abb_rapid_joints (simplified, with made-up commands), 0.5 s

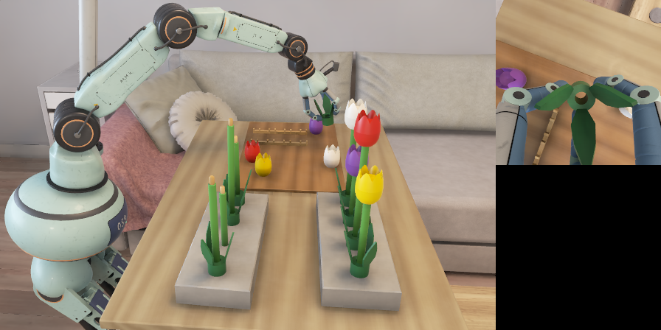R joints -24 35 67 -6 39 126, 662 288 148, 48 20 -86, -10 -96 -28, 38, tips 0 -21 146, 25 14 146, -27 16 146. Torso joints 240. Base. Camera 533 -1145 665, -8 89 -45, 100 8 -1
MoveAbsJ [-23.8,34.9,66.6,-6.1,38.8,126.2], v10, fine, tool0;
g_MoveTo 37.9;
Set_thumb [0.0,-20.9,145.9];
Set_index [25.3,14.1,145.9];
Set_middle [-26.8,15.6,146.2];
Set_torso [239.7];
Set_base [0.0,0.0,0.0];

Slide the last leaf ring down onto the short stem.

MoveAbsJ [-19.4,30.0,63.5,-0.5,47.4,116.5], v200, fine, tool0;
g_MoveTo 23.0;
Set_thumb [0.0,-9.4,141.3];
Set_index [8.6,5.3,139.4];
Set_middle [-10.5,6.3,140.2];
Set_base [-0.1,0.1,0.0];
